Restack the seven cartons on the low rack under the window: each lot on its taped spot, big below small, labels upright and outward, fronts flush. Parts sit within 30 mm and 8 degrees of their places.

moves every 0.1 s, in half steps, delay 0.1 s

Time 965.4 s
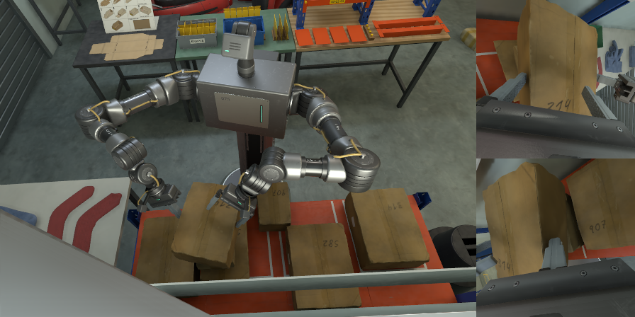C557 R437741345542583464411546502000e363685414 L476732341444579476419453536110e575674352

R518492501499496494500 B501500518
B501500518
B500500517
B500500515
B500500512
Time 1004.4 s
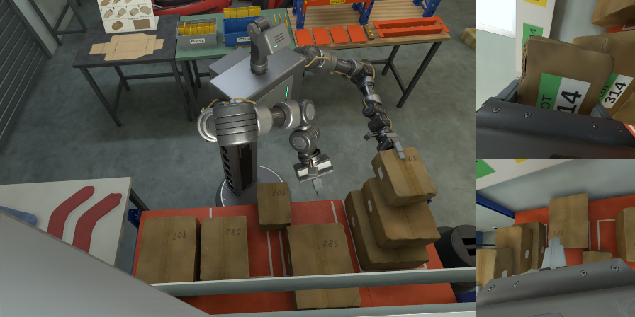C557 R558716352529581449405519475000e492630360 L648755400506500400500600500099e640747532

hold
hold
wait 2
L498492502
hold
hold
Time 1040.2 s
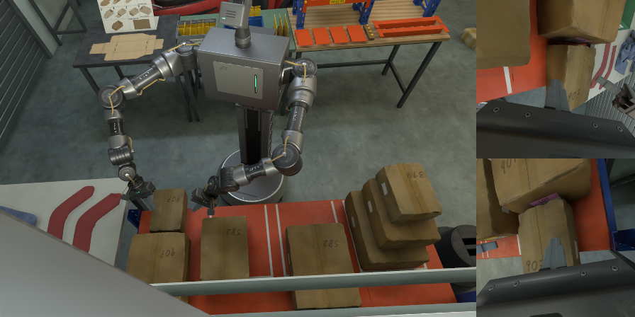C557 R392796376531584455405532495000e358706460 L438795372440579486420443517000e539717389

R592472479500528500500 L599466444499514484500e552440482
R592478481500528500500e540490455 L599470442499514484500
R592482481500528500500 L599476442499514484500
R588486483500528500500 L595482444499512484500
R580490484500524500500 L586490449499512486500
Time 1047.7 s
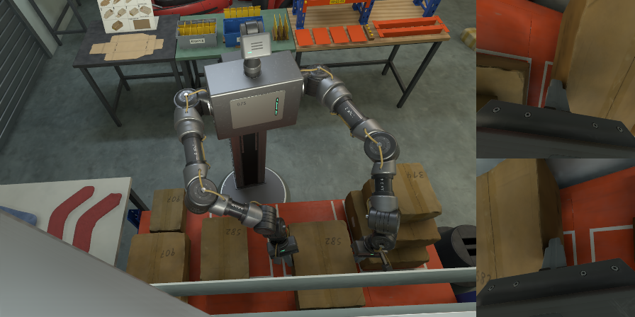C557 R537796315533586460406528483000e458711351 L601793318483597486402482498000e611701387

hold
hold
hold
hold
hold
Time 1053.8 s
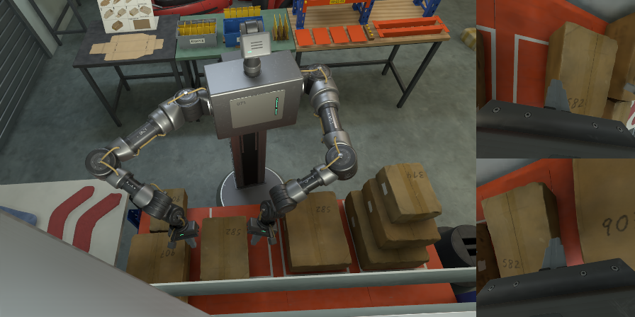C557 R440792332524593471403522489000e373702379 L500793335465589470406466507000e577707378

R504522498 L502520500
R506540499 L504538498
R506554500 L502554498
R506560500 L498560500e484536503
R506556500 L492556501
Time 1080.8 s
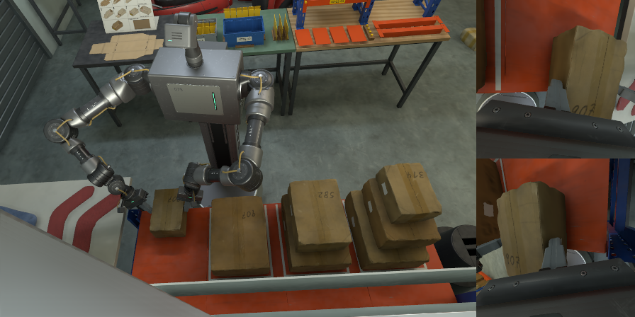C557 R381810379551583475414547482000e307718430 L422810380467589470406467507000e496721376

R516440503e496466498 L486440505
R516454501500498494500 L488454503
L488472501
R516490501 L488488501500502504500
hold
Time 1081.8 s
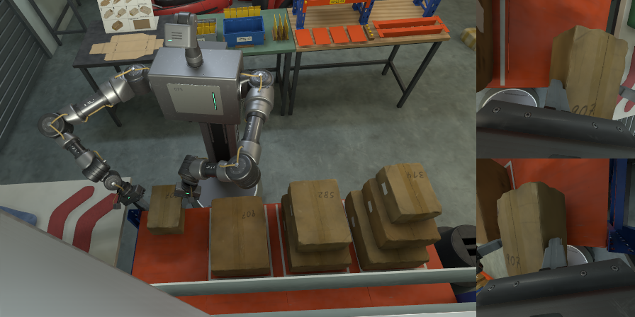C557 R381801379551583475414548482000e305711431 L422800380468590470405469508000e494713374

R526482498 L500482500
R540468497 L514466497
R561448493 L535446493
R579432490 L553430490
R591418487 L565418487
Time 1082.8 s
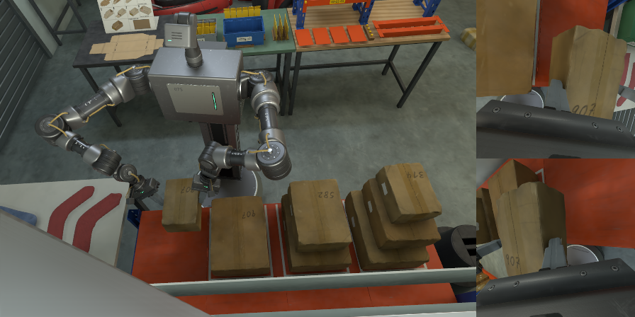C557 R407776374551583476414548482000e317698416 L448775375468590470405468507000e520692372

R628472482 L604472480
R630484481 L606484479
R632492483 L606494479
R630492483e611502445 L604496480
R630492483e616500451 L604494480
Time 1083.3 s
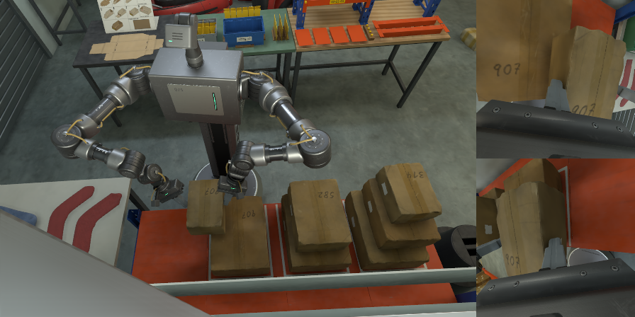C557 R435772368551583476414548482000e340695400 L476771370467589470406468507000e553690381

R630492485e616504459 L604492480
R622494486e609506469 L596496482
R607498487 L582500485
R575514492 L555516490
R546526498 L529528494
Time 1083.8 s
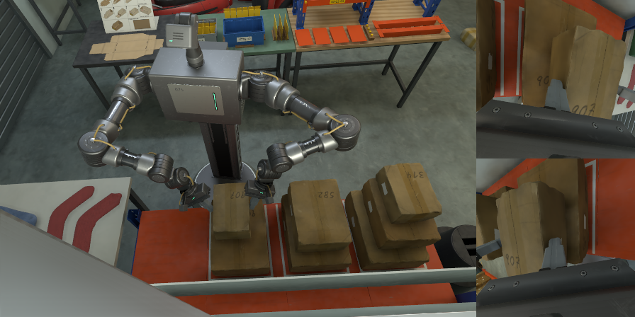C557 R461773364551583476414547482000e365695391 L502772365467589470406468507000e580694400

R520530500 L508532499
R508522501498496496500 L498524500e506510504
R504512500 L496512502e502502500
hold
hold
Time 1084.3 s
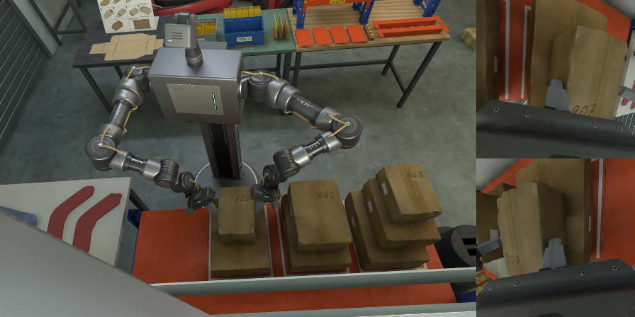C557 R464779363552582476415548480000e370701390 L505779365467589470406467507000e584698404

hold
hold
R498496500 L500496500
R490494499 L508494501
R486484499 L512484501
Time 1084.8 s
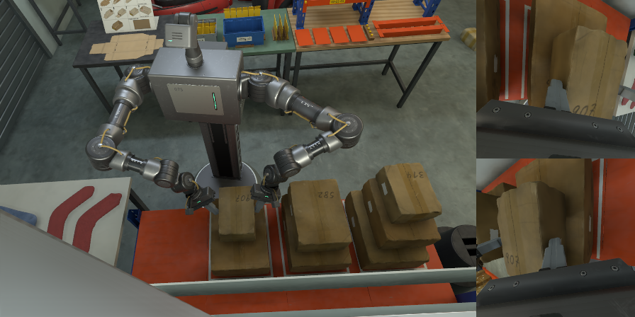C557 R464779363552582476415549480000e370701390 L505779365466589470406466507000e584698405

R486472501 L512470503
R487452507 L510446505
R487438517 L509426507
R481432535 L517410513
R472438552500500500510 L524404520500500500510
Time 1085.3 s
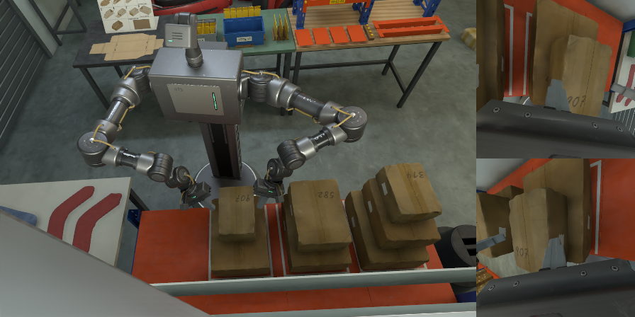C557 R460769365553582476415549480000e365695391 L508767366465589470406466508000e588694409

R465446563 L530404525
R461452565500500500540e460452517 L532406527500500500540
R463456565500500500540 L532410525500500500540
R465458563502500500540 L530412523500500498540
R467458561502500500540 L530418523502500498540
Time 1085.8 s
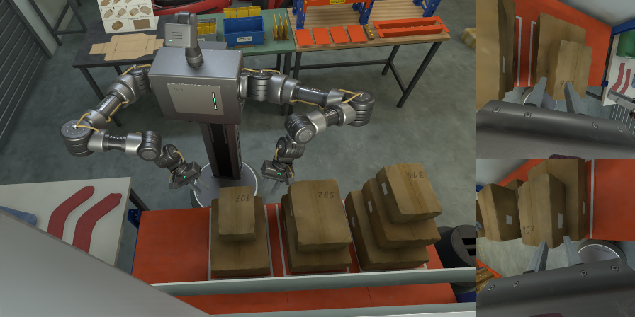C557 R452756381553581476415549480039e356683394 L516744371465588469406466508044e594686419

R467460556500500500540 L528422522502500500540e511472535
R472468546500500500540 L523436518502500500540
R481478535500500500535 L515452513500500500531
R491488517 L507476507
R498496506
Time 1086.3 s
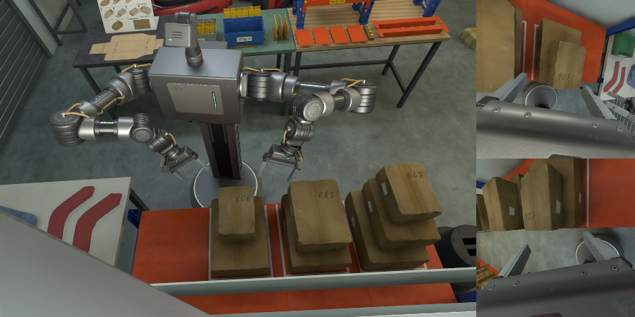C557 R445748393553581475415549480110e350674399 L521727376465589469406466507110e597680427

hold
hold
hold
hold
hold
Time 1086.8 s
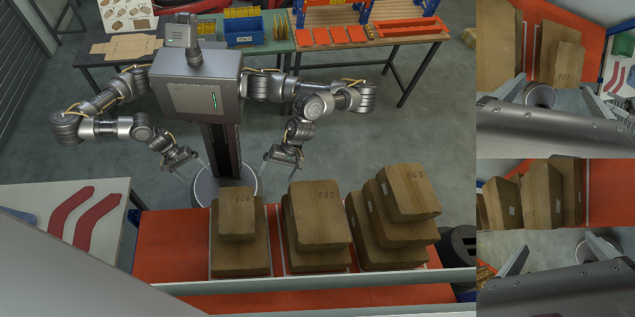C557 R445748392553581476415549480110e350674399 L522728376465589469406466507110e597680427

hold
hold
hold
hold
hold
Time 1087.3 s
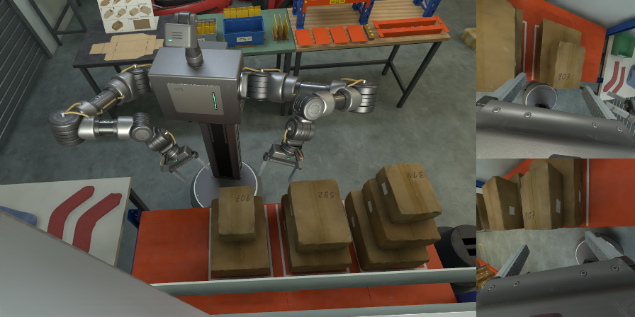C557 R445748392553581476415549480110e350674399 L522728376465589469406466507110e597680427

hold
hold
hold
hold
hold
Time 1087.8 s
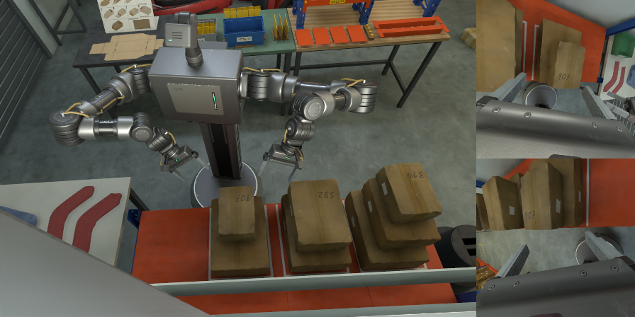C557 R445748392553581476415549480110e350674399 L522728376465589469406466507110e597680427

done
